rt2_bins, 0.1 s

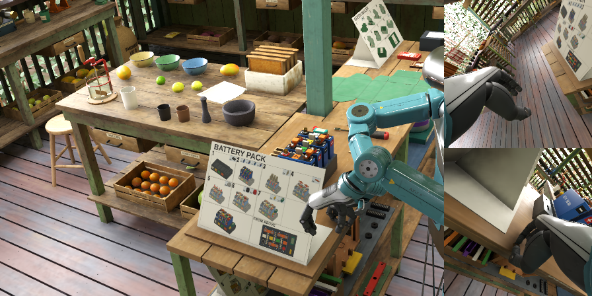R 431 27 871, 1 0 -100, 88 -48 0, 2, tips 18 34 106, 18 58 108, 7 44 63. L 449 431 1195, 0 0 -100, -100 -1 0, 43, tips 15 -18 125, 21 -76 126, 5 -76 126. Base. Camera 372 1424 2036, 25 -82 -51, -97 -22 -12

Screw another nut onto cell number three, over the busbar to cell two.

0 128 125 137 128 128 128 255 128 128 128 128 128 128 128 128 128 128 128 128 128 128 128 141 128 128 128 128 128 128 128 128 128 128 128 128
